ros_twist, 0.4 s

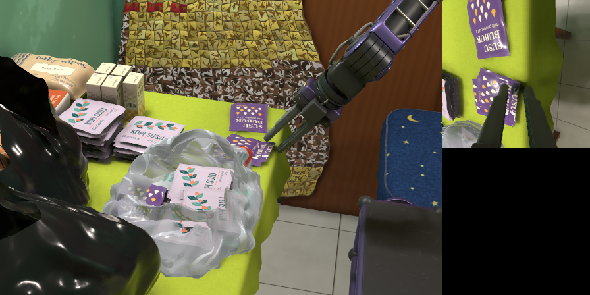R 483 -65 18, 59 -5 -81, -80 9 -59, 21. Camera 382 1040 724, 15 -82 -55, -98 -21 3

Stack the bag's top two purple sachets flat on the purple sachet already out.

twist: {linear: {x: 0.015, y: 0.000, z: -0.002}, angular: {x: -0.01, y: 0.00, z: -0.01}}
gripper: {position: 0.010}
